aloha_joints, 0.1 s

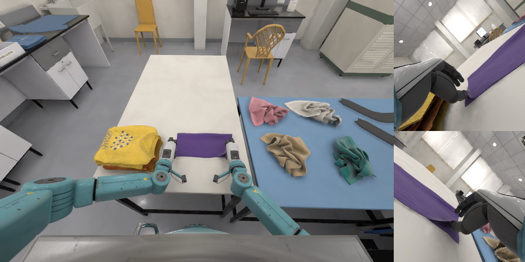R joints 2 14 -34 89 -66 -35 86, 489 -149 829, 60 -2 -80, 80 -3 60, 23, tips 15 28 124, 21 66 125, 4 66 125. L joints 39 28 -92 87 -44 -65 112, 493 111 829, 60 -3 -80, -80 3 -60, 23, tips 15 -28 124, 21 -66 125, 4 -66 125. Torso joints 397. Base. Head 0 52. Camera 116 0 1447, 62 0 -79, 0 -100 0
[0.682, 0.490, -1.610, 1.512, -0.776, -1.139, 1.962, 0.24, 0.015, -0.028, 0.124, 0.021, -0.066, 0.125, 0.004, -0.066, 0.125, 0.041, 0.249, -0.598, 1.545, -1.160, -0.609, 1.505, 0.24, 0.015, 0.028, 0.124, 0.021, 0.066, 0.125, 0.004, 0.066, 0.125, 0.397, 0.000, 0.000, 0.000, 0.000, 0.906]

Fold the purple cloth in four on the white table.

[0.677, 0.493, -1.611, 1.520, -0.779, -1.144, 1.960, 0.24, 0.015, -0.028, 0.124, 0.021, -0.066, 0.125, 0.005, -0.065, 0.126, 0.031, 0.252, -0.598, 1.556, -1.165, -0.612, 1.506, 0.24, 0.015, 0.028, 0.124, 0.021, 0.066, 0.125, 0.004, 0.066, 0.125, 0.397, 0.000, 0.000, 0.000, -0.002, 0.906]
